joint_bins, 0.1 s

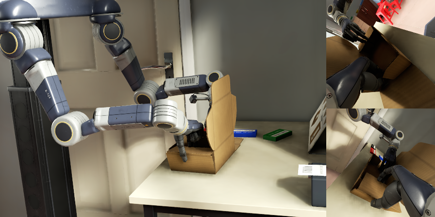R joints -8 33 -4 62 58 -87 -82, 487 46 74, -2 34 -94, -8 94 34, 55, tips 15 4 125, 23 72 125, 7 76 125, -10 41 60, -21 40 54. L joints 54 31 -48 76 60 -85 -98, 495 252 31, 26 2 -97, -7 100 0, 0, tips 18 -45 122, 22 -61 128, 3 -53 124, -10 -40 64, -22 -39 60. Torso joints 588. Base. Camera 1125 -1115 498, -52 83 -21, 85 51 -7

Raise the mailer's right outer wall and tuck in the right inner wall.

126 129 125 130 122 129 134 107 128 129 128 128 128 128 127 127 127 128 128 128 128 128 128 128 128 128 128 128 128 128 1 128 128 128 128 128 128 128 128 128 128 128 128 128 128 128 128 128 128 128
